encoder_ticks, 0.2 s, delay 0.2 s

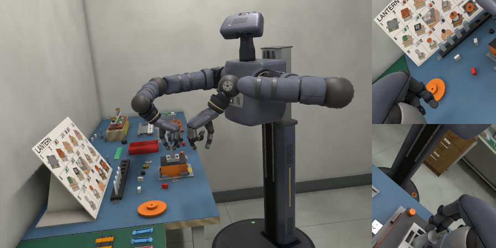R joints 90 6 -93 68 126 -96 -103, 461 33 118, 1 0 -100, -97 25 -1, 12, tips 15 34 124, 24 62 125, 6 60 125, -10 41 61, -21 40 55. L joints 120 83 -111 127 85 -60 22, 450 292 191, 1 -1 -100, -91 42 -1, 15, tips 15 -26 125, 15 -68 125, 6 -43 74, -10 -40 66, -21 -39 60. Torso joints 630. Base. Camera 904 1241 555, -38 -89 -26, -91 41 -9
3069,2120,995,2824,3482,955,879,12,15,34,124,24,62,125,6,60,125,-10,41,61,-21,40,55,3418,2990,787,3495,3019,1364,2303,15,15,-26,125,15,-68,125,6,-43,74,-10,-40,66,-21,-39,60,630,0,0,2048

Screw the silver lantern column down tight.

3075,2292,984,3056,3428,1299,1356,0,16,46,120,23,56,123,6,55,123,-10,42,57,-21,40,53,3416,2991,785,3495,3016,1367,2302,14,15,-26,124,15,-67,125,6,-43,74,-10,-41,65,-21,-39,60,631,0,0,2048
